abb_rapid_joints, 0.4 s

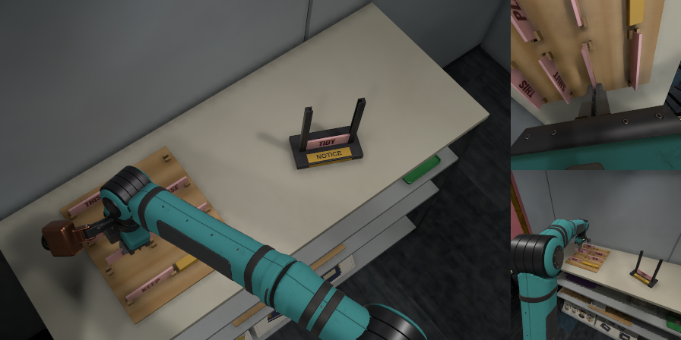R joints -9 17 86 11 72 -75, 828 161 884, 4 19 -98, -99 16 -1, 4. Camera 281 356 2244, 31 -35 -89, -71 -70 2
MoveAbsJ [-8.9,17.3,86.3,10.8,72.5,-74.6], vmax, fine, tool0;
g_MoveTo 3.8;

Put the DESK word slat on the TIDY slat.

MoveAbsJ [-4.1,12.7,85.2,9.2,75.0,-75.1], vmax, fine, tool0;
g_MoveTo 0.0;
